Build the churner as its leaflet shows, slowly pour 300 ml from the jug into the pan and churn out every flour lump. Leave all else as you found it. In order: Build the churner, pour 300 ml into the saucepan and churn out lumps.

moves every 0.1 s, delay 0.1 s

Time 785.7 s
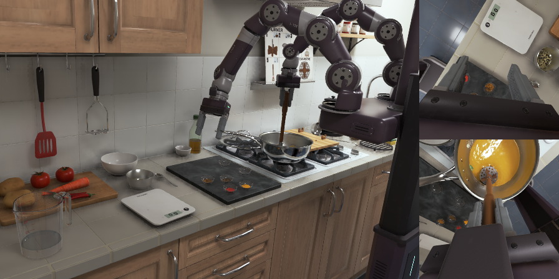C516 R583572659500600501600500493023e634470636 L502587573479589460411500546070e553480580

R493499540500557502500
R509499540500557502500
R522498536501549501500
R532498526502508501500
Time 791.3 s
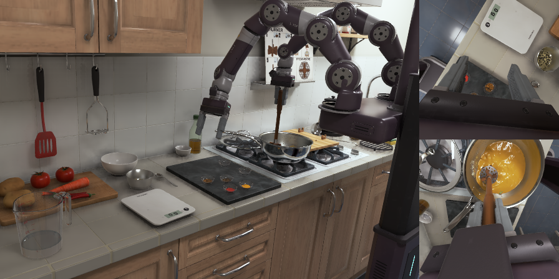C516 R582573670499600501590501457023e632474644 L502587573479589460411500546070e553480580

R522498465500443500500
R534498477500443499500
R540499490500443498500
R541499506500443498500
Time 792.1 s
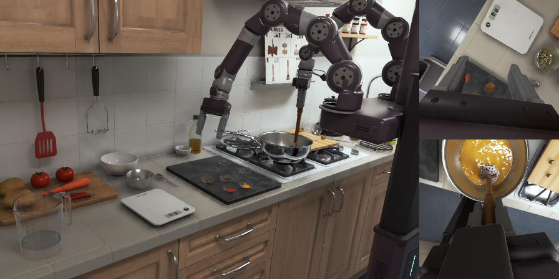C516 R603573665498600500527501596023e645465638 L503587573479589460411500546070e553480580

R481499531501443500500
R472499519502443500500
R467499506502443501500
R468498491501442501500
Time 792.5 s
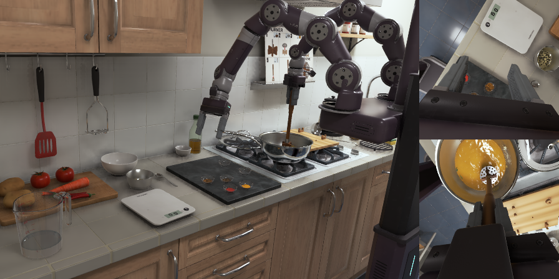C516 R594573677499600500444499583023e640470646 L502587573479589460411500546070e553480580

R474498480501443501500
R486498473501443501500
R497498469500451500500
R509498470499491500500
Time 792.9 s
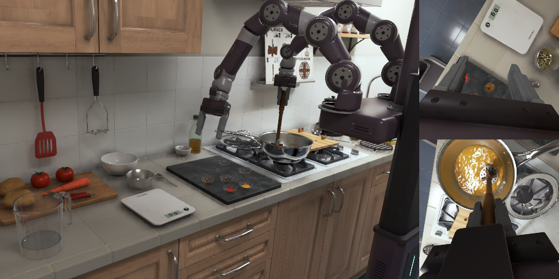C516 R584573668498600501401498511023e634473642 L502587573479589460411500546070e553480580

R519499476499534500500
R526499486499553500500
R528499496499557500500
R526499507499557499500
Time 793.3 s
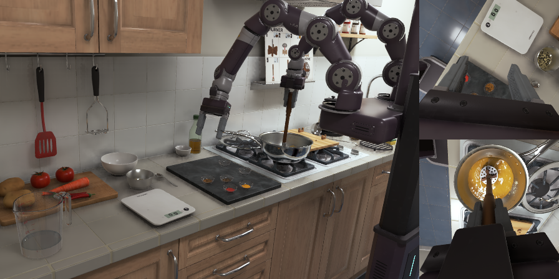C516 R592573659497600501418497557023e638468637 L502587573479589460411500546070e553480580

R521498516499556499500
R513499522499557500500
R505499524499556500500
R496499523500557500500
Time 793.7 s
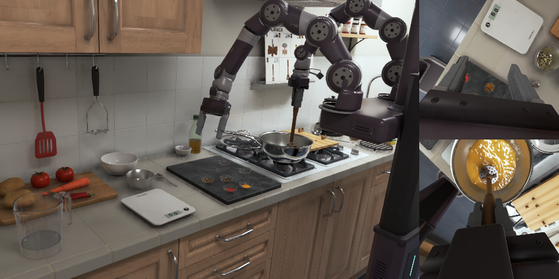C516 R599573666498600500491500600023e642466639 L502587573479589460411500546070e553480580

R488499519501556500500
R483499513500557501500
R481499507500556501500
R481498499500557501500
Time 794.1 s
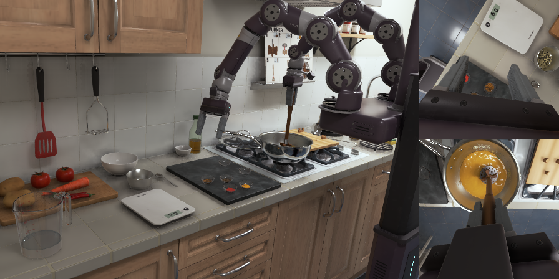C516 R593573674499600500570500571023e639470644 L502587573479589460411500546070e553480580

R482498490500556501500
R487498482500556501500
R495498476500557501500
R507499474500556501500
